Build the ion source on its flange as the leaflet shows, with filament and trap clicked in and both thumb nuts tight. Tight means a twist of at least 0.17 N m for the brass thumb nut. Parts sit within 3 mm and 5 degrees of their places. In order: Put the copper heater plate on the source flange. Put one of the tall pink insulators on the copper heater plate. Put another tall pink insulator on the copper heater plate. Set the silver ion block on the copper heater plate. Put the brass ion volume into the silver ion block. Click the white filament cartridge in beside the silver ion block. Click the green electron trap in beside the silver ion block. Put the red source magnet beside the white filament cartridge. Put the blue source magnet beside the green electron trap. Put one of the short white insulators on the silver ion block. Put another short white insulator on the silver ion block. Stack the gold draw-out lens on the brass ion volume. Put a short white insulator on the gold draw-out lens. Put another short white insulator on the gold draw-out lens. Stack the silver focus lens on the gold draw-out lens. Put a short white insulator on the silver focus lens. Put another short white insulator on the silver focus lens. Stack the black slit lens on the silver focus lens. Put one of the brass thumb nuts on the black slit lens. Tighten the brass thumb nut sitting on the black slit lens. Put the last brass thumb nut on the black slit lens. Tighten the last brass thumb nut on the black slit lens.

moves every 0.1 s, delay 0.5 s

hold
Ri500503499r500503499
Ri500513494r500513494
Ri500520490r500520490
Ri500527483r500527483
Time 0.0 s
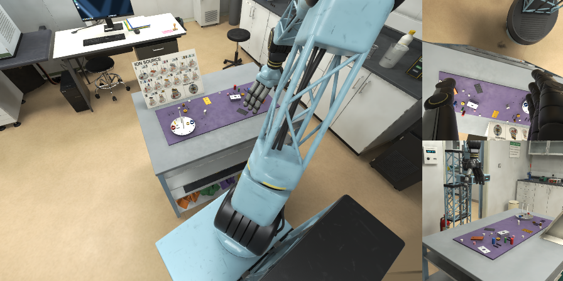C552 R566653431500600500419500442152t500408676i530590678m500590678r470590678e553515338

Ri500521485r500521485
Ri500513489r500513489
Ri500507494r500507494
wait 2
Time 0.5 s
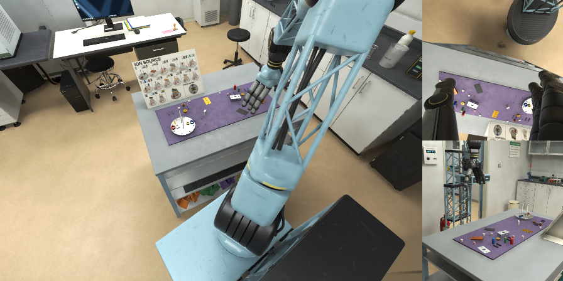C552 R566653431500600500419500442152t500407676i530610668m500590678r470610668e553515338

B500500497
B500500491
B500500481
B500500471
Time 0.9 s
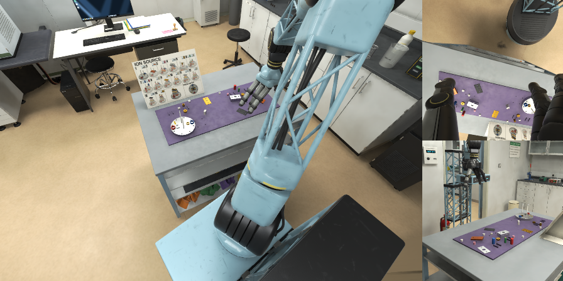C552 R566653431500600500419500442152t500407676i530625657m500590678r470625657e553515338

R501500500 B500500461
R501500500 B500500452
R502500499 B500500444
B500500437
B500500430
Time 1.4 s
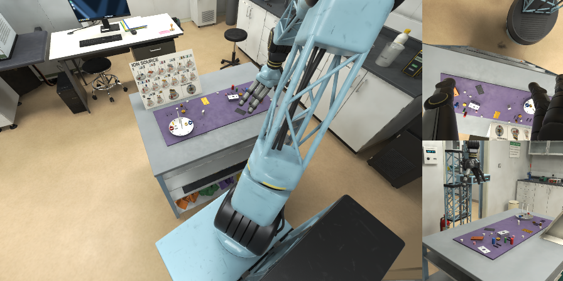C552 R566653431500600500419500442152t500407676i530625657m500590678r470625657e553515337

B500500425
B500500421
B500500419
B500500418
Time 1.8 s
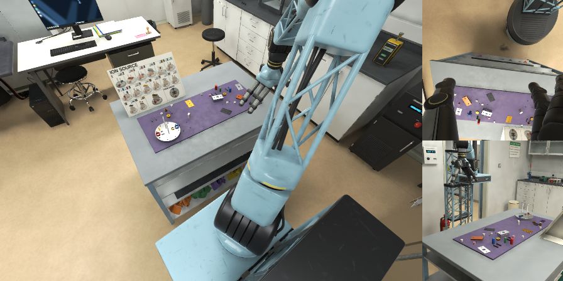C552 R566653430500600500419500442152t500407676i530625657m500590678r470625657e554515337

B500500418
B500500418
B500500420
B500500424
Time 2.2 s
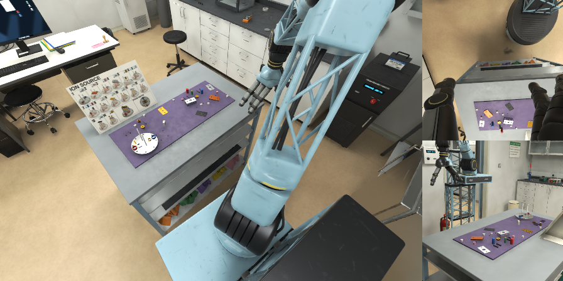C552 R566653430500600500419500442152t500407676i530625657m500590678r470625657e555515337

B500500430
B500500436
B500500443
B500500450
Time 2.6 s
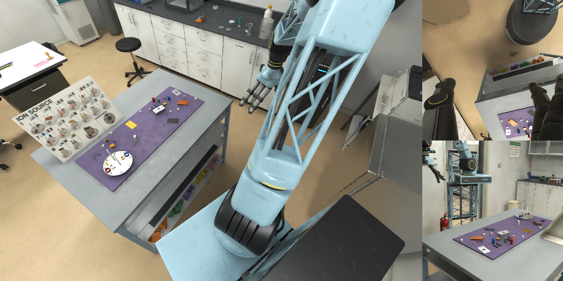C552 R566653430500600500419500442152t500407676i530625657m500590678r470625657e555515337

B500500459
R499500500 B500500468
B500500478
B500500489
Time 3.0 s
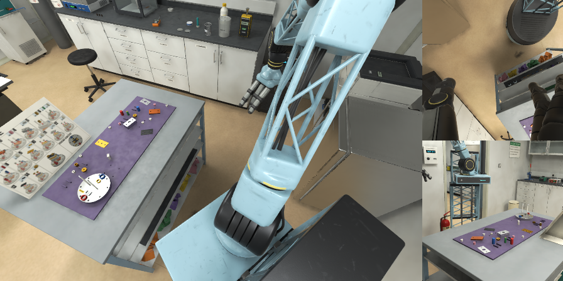C552 R566653430500600500419500442152t500407676i530625657m500590678r470625657e554515337

R498499500 B504500497
B516500500
R498500501 B531500500
B546500501
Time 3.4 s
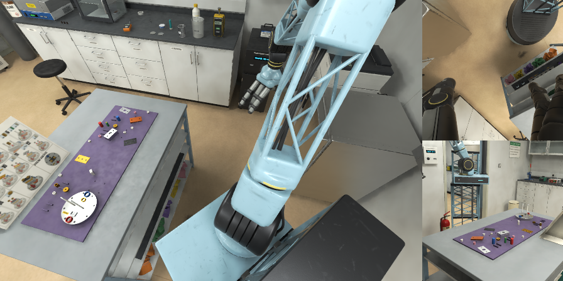C552 R566653430500600500419500442152t500407676i530625657m500590678r470625657e553515337

B556500501
B561500500
B561500500
B556500500
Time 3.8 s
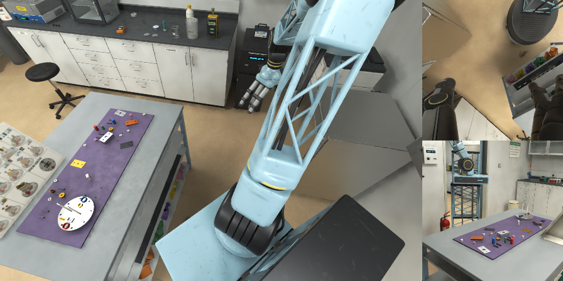C552 R565652431500600501419500442152t500407676i530625657m500590678r470625657e551515340

B547500500
B534500500
B518500500
B505500504
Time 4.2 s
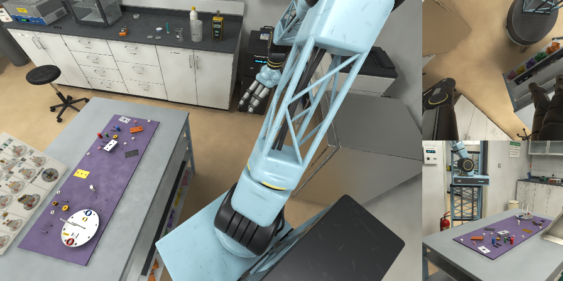C552 R566653430500600500419500442152t500407676i530625657m500590678r470625657e551515340

B499500513
B499500525
B500500536
R498500501 B500500546
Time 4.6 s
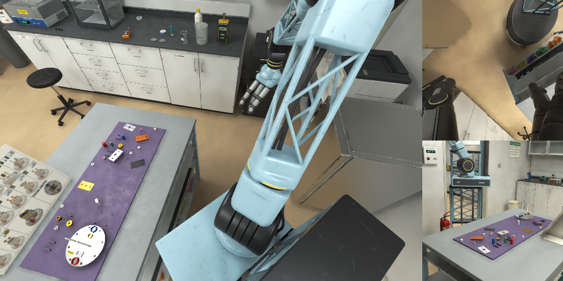C552 R566653430500600500419500442152t500407676i530625657m500590678r470625657e553515337

B500500556
B500500564
R498500500 B500500571
B499500576
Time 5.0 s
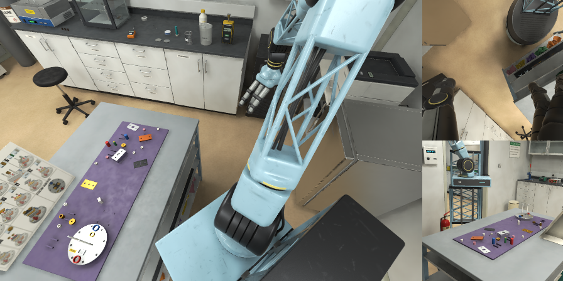C552 R566653430500600500419500442152t500407676i530625657m500590678r470625657e552515338

B499500579
B500500580
B501500580
B500500578
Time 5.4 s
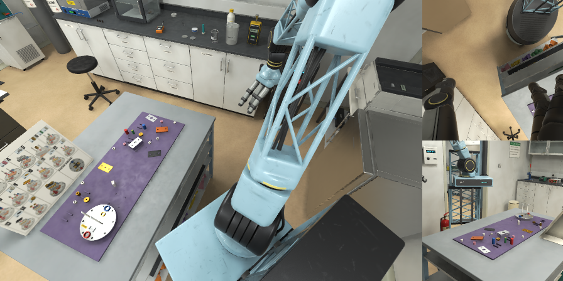C552 R565653431500600500419500442152t500407676i530625657m500590678r470625657e551515338

B500500575
B500500569
B500500562
B500500553
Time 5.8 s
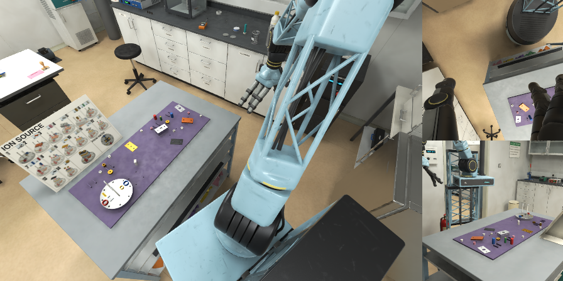C552 R565653431500600500419500442152t500407676i530625657m500590678r470625657e552515338

B500500544
R501500500 B500500533
R501500500 B500500522
hold
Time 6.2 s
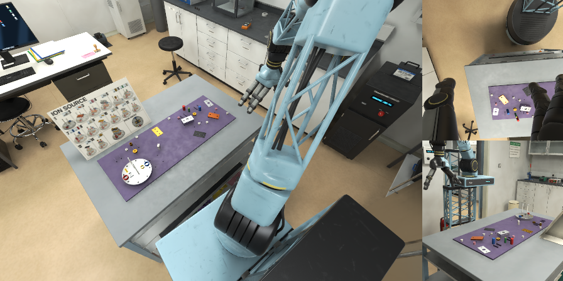C552 R565653431500600500419500442152t500407676i530625657m500590678r470625657e551515338

R502500499
hold
R501500500
hold
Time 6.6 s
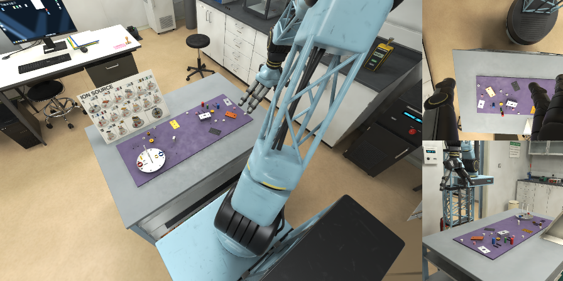C552 R565653431500600500419500442152t500407676i530625657m500590678r470625657e553515338

hold
R497507505500499500500t500503500m500497500
R494513510500497500500t500506500m500494500
R492518514500496500500t500509500m500491500
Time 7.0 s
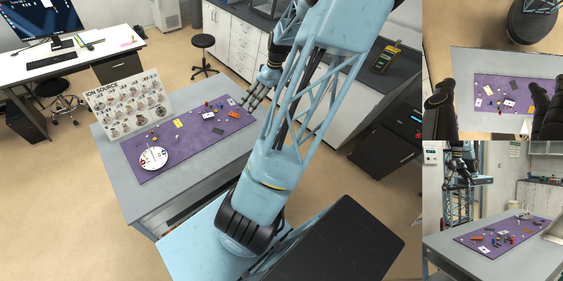C552 R566653430500600500419500442152t500407676i530625657m500590678r470625657e553515338

R493518515500496500500t500510500m500490500
R493517514500496500500t500510499m500490499
R492518514500496500500t500508499m500490499
R492518514501496500500t500507500m500490500
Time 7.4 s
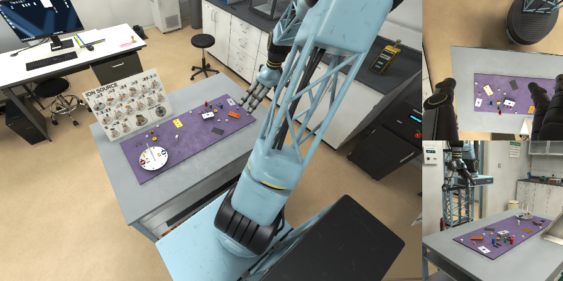C552 R565655432500600500420500441152t500411676i530625657m500587679r470625657e553517340

R492517514501496500500t500506500m500490500
R492517514500496500500t500507500m500489500
R492518515500496500500t500508500m500489500
R492518515500496500500t500508500m500489500
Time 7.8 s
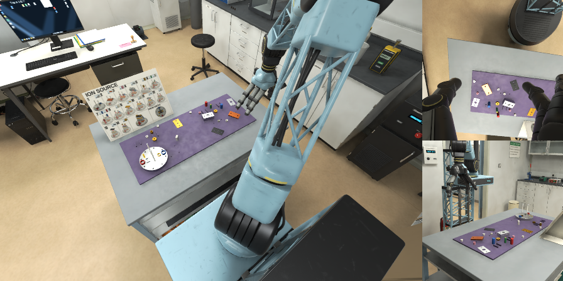C552 R561664439500600500424500436124t500424676i530625657m500571678r470625657e555521348

R492517514501496500500t500508499m500489500
R492517513501496500500t500508499m500489498
R492518514501496500500t500509500m500489493
R493518514500495500500t500509500m500489488
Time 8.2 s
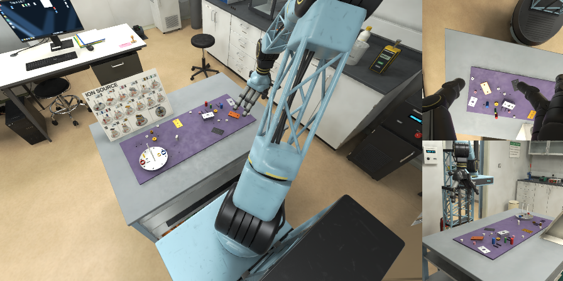C552 R559670444500600500427500432106t500430676i530625657m500560678r470625657e557527355

R492517514500496500500t500510500m500489485
R492517514500496500500t500509500m500495493
R492518514501496500500t500510495m500496494
R493518515501496500500t500510490
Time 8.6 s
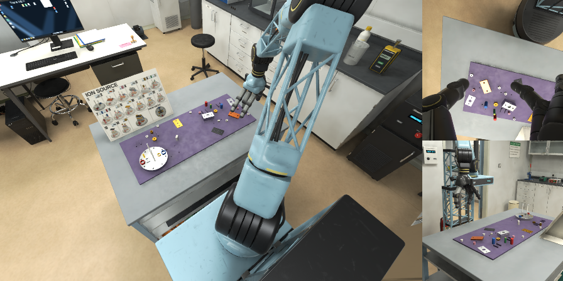C552 R556677450500600500431500428083t500439676i530625657m500545675r470625657e557532362

R492518514500496500500t500511486
R491517514500496500500t500509488
R492517514501496500500t500503493
R493517514501496500500t500501496
